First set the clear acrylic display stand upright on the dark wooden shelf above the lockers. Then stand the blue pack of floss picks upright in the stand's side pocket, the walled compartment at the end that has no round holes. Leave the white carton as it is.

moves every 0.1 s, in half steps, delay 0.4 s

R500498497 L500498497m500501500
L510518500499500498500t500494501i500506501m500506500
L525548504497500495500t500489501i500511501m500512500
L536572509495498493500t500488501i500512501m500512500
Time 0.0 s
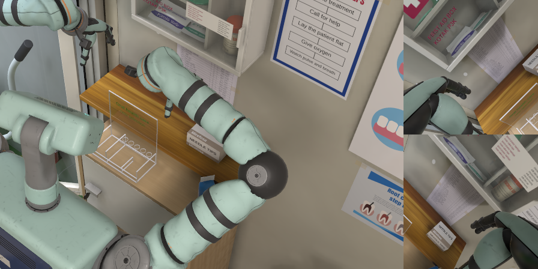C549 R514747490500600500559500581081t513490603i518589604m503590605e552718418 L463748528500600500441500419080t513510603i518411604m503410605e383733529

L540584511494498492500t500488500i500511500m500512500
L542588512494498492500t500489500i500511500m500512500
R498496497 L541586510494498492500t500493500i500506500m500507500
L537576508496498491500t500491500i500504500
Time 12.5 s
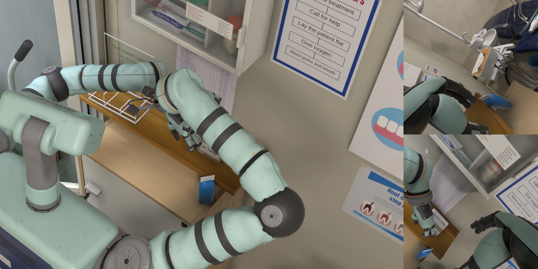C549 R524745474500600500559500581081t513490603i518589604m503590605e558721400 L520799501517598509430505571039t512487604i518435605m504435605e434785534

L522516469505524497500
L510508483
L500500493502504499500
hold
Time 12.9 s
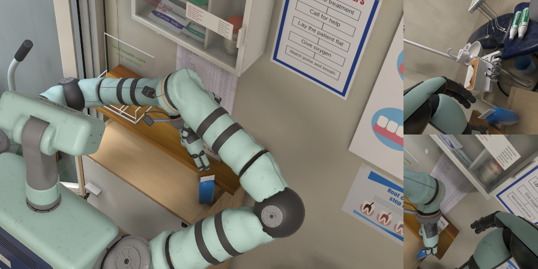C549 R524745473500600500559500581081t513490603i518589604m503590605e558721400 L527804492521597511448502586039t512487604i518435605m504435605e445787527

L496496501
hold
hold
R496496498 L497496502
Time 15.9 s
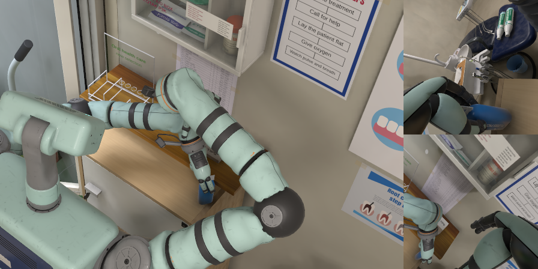C549 R524745473500600500559500581081t513490603i518589604m503590605e558721400 L534825489524597510461500592021t513479604i518446605m504443605e448799521

hold
L495494496i500509498m500504499
L486474488
L476452483500498500500i500509497
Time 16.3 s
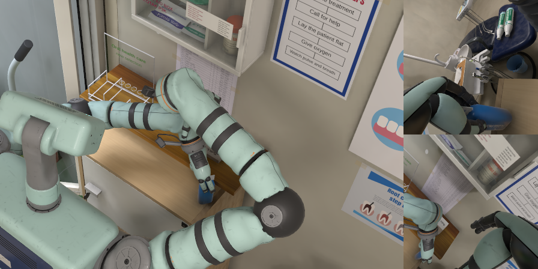C549 R524745473500600500559500581081t513490603i518589604m503590605e558721400 L534825489524597510461500592020t513478604i518447605m503443605e448799521

L456438497500496500500e477480523
L439434514500494500500e459476536
L430436532500490500500e445470544
L427442546498488501500e438470544
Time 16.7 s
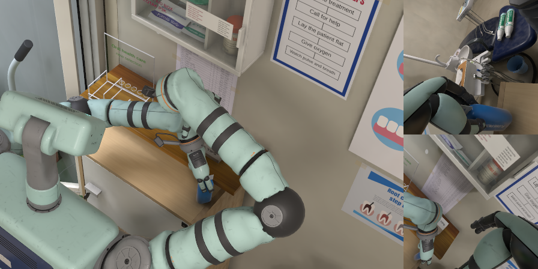C549 R524745473500600500559500581081t513490603i518589604m503590605e558721400 L532821487524597510461500592019t513477604i518447606m503444605e447798521

L426444552498490501500e434470542
L426444552498490501500e432468536
L428444551498488501500e429464531
L426444552501488502500e428464526
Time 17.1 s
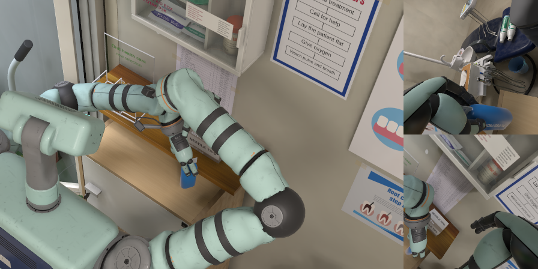C549 R524745473500600500559500581081t513490603i518589604m503590605e558721400 L519807491524596512455500589019t513477604i518447605m503444605e439792529

L427450556501490502500
L429458562498490501500
L433468572500488503500
L435478578500488503500
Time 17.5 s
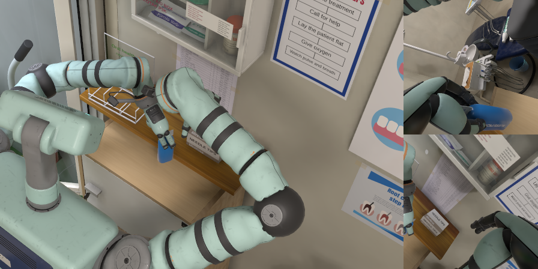C549 R524745474500600500559500581081t513490603i518589604m503590605e558721400 L505797502523596513448501586019t513477604i518447605m503444605e423785537

L438488583500490500500
L444494586500490500500
L444498586501490502500
L444500586501490502500
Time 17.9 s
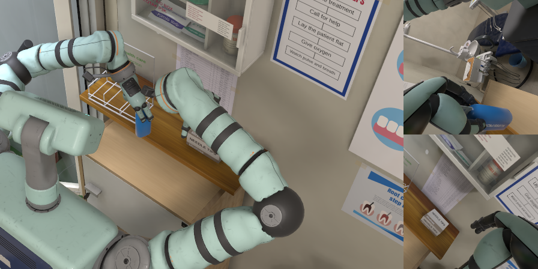C549 R524745473500600500559500581081t513490603i518589604m503590605e558721400 L488788518521596516440500580019t513477604i518447605m503444605e406779541

L444500586501488502500
L445498585501488502500
L449498580501490502500
L451500573501492502500e488502496
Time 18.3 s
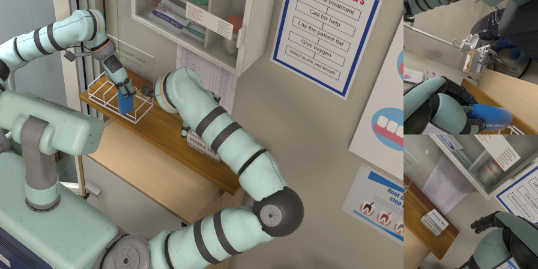C549 R524745474500600500559500581081t513490603i518589604m503590605e558721400 L476787537520596517435500576019t513477604i518447605m503444605e391778540

L459500563501492502500e493502497
L469498549500494500500
L481498525
L495496506503498500500
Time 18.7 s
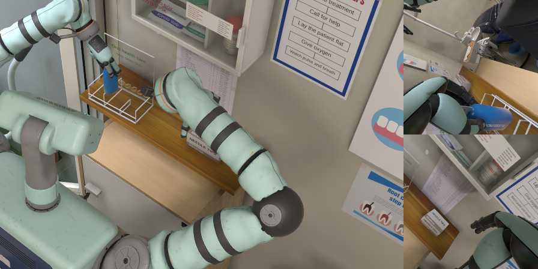C549 R524745474500600500559500581081t513490603i518589604m503590605e558721400 L464788555518597518429500570019t513477604i518447605m503444605e383776538

hold
hold
hold
hold
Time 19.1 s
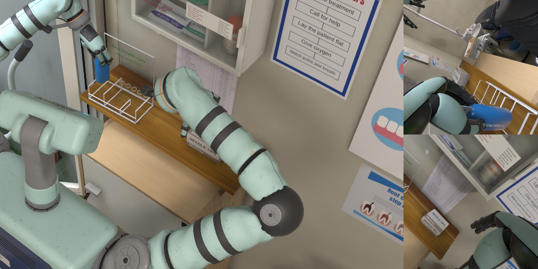C549 R524745474500600500559500581081t513490603i518589604m503590605e558721400 L458788564518597518427501568019t513477604i518447605m503444605e381776538

L499498496
L501498494
hold
hold
hold
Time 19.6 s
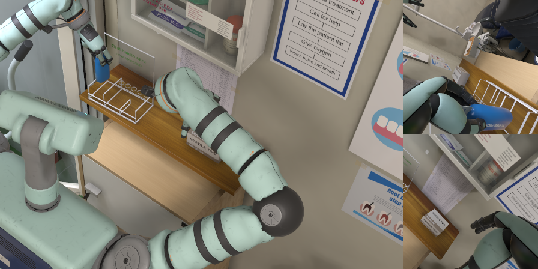C549 R524745474500600500559500581081t513490603i518589604m503590605e558721400 L458788564518597519426500568019t513477604i518447605m503444605e381776538

L502522496
L502546496
L500554497
L500552497
L500540497m500505498
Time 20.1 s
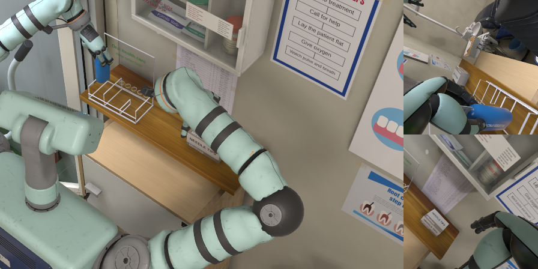C549 R524745474500600500559500581081t513490603i518589604m503590605e558721400 L459788564518597519426500568019t513477604i518447605m503444605e381776538

L500526497
L499512496
hold
hold
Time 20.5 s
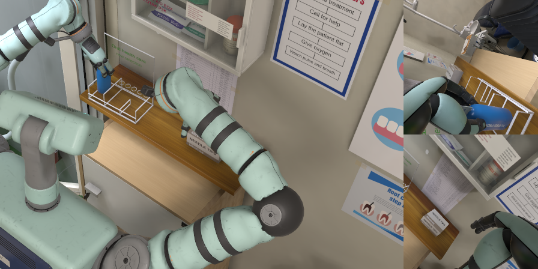C549 R524745474500600500559500581081t513490603i518589604m503590605e558721400 L459800564518597519426500568019t513477604i518447605m503444605e380783537

hold
Lt501491498i499506498m500503499
Lt500497500i500502500m500501500
L499496498t500501500i500499500m500499500
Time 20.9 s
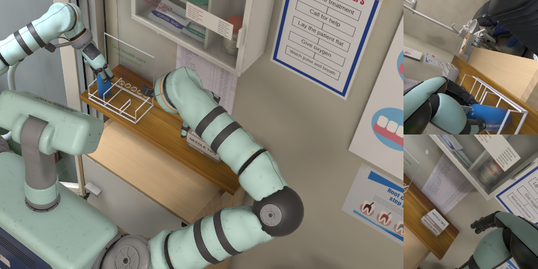C549 R524745474500600500559500581081t513490603i518589604m503590605e558721400 L459804564518597519426500568018t513477604i518447605m503444605e379785536

Lt500501500
Lt500502500i500498500m500498500
L500498497t500502500i500498500m500497500
Lt500505500i500493500m500494500
Lt500509500i500489500m500491500
hold
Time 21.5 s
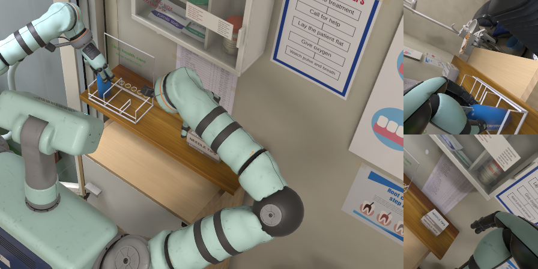C549 R524745474500600500559500581081t513490603i518589604m503590605e558721400 L459804564517597519426500568022t513479604i518445605m503443605e379785536

Li500494500
hold
hold
hold
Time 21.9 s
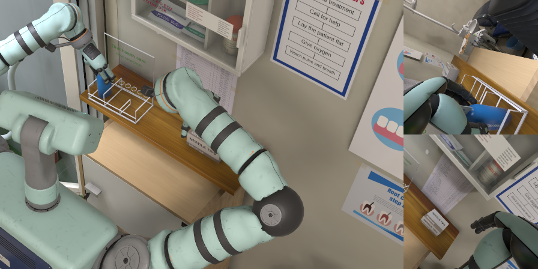C549 R524745474500600500559500581081t513490603i518589604m503590605e558721400 L459804564518597519426500568036t513485604i518437605m503436605e379785536

hold
L500492497
L497472495
L493448490
L496430481
L501424470
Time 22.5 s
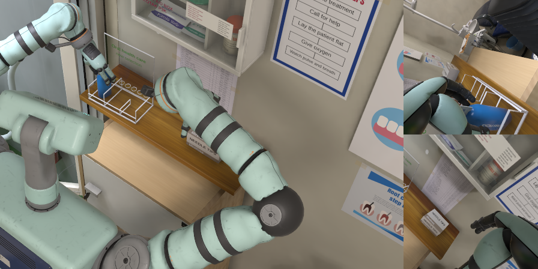C549 R524745474500600500559500581081t513490603i518589604m503590605e558721400 L459804564518597519426500568043t512488604i518433605m503433605e379785536

L515446445
L529472420
L534486410
L536488409
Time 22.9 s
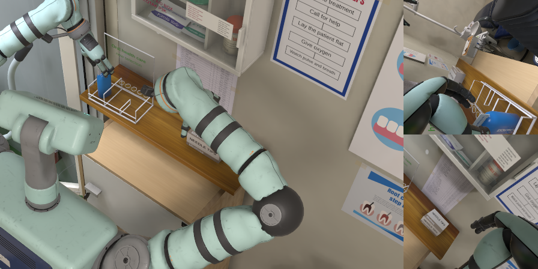C549 R524745474500600500559500581081t513490603i518589604m503590605e558721400 L458792561517596520426500568043t513488604i518433605m503433605e379780537

L535488414
L531490422
L527492434
L520494449
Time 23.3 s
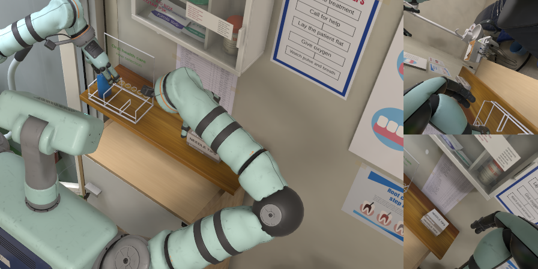C549 R524745474500600500559500581081t513490603i518589604m503590605e558721400 L463786547517596520426499568043t512488604i518433605m503433605e379775537

L511494470
L504496488
hold
hold
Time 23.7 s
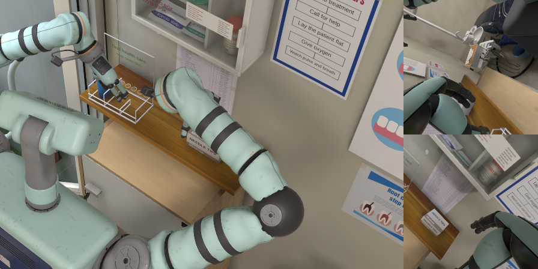C549 R524745474500600500559500581081t513490603i518589604m503590605e558721400 L471785529517596520426499568043t512488604i518433605m503433605e383774538

hold
hold
hold
hold
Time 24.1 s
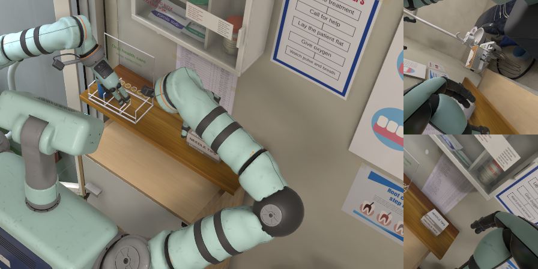C549 R524745474500600500559500581081t513490603i518589604m503590605e558721400 L472784527517597519426500568043t512488604i518433605m503433605e384774539

hold
hold
hold
hold
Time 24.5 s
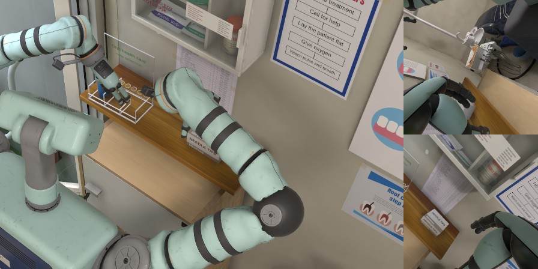C549 R524745474500600500559500581081t513490603i518589604m503590605e558721400 L472784527518597519426500568043t512488604i518433605m503433605e384774539

hold
hold
hold
hold
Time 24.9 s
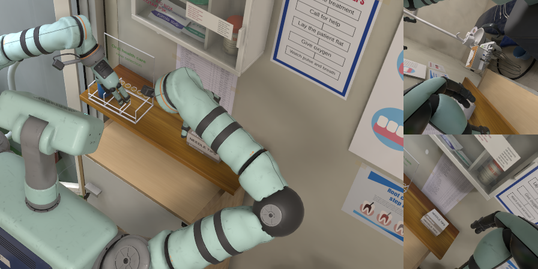C549 R524745474500600500559500581081t513490603i518589604m503590605e558721400 L472784527518597519426500568043t512488604i518433605m503433605e384774539

done
